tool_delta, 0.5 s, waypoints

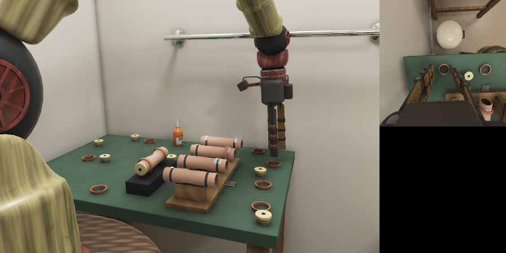R 224 279 832, 7 100 -3, -35 0 -94, 50. Camera 336, -1 26 97, 100 2 0

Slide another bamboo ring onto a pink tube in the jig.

R493505518500501500500
